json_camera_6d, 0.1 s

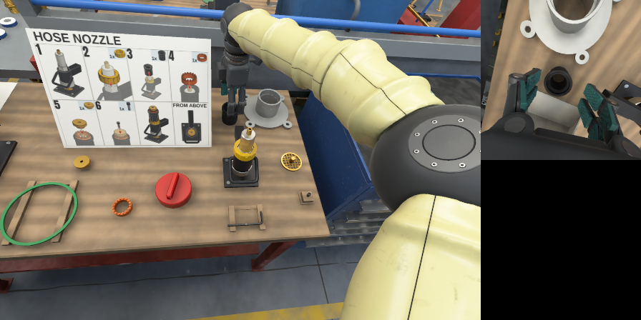R -26 -185 719, -11 53 84, 24 83 -50, 78. Camera 599, 11 -54 -84
{"arm": {"position": [-0.026, -0.185, 0.719], "rotation": [0.964, -0.153, 0.218, 0.244, 0.833, -0.496], "gripper": 0.078}}

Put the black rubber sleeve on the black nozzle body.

{"arm": {"position": [-0.030, -0.178, 0.736], "rotation": [0.964, -0.153, 0.218, 0.244, 0.833, -0.496], "gripper": 0.078}}
